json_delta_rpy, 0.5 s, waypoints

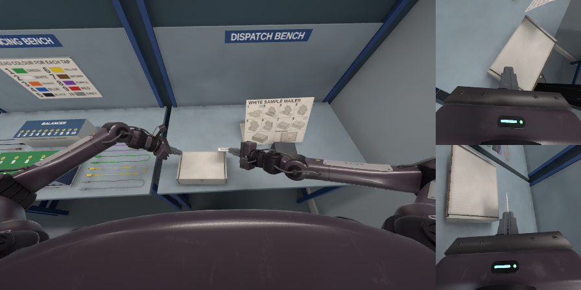R 455 -77 206, 57 62 -54, 71 -3 71, 0. L 481 179 155, 12 -61 -78, -88 -42 19, 0. Base. Camera 124 -2 791, 53 -2 -85, -3 -100 0

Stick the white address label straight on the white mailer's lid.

{"right": {"position": {"x": -14.5, "y": 100.5, "z": -25.2}, "rotation": {"roll": 0.0, "pitch": 0.0, "yaw": 0.5}}, "left": {"position": {"x": 3.7, "y": -17.9, "z": -4.5}, "rotation": {"roll": 2.2, "pitch": 12.9, "yaw": 15.9}}}
